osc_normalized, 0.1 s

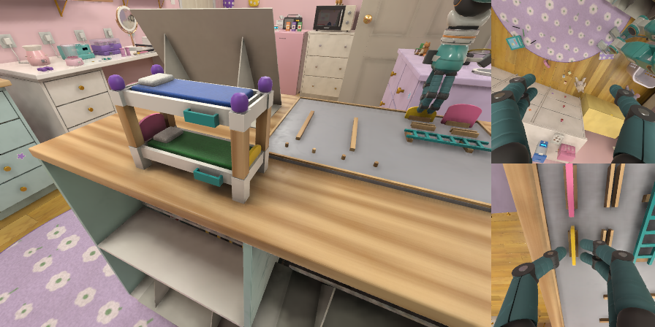R 218 -811 851, -1 0 -100, -34 94 0, 20, tips 0 -19 145, 12 18 146, -12 18 146. L 301 389 1097, 0 0 -100, -76 -65 0, 112, tips 0 66 145, 12 -64 147, -12 -64 147. Base. Head -46 35. Camera 170 -63 1057, 57 -59 -57, -72 -70 0

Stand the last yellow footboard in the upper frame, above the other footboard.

[0.000, 0.000, 0.000, 0.000, 0.000, 0.000, 0.68, 0.000, 0.000, 0.000, 0.000, 0.000, 0.000, 0.000, 0.000, 0.000, 0.000, 0.000, 0.000, 0.000, 0.000, 0.000, -0.79, 0.000, 0.000, 0.000, 0.000, 0.000, 0.000, 0.000, 0.000, 0.000, 0.000, 0.000, 0.000, 0.000, 0.000]
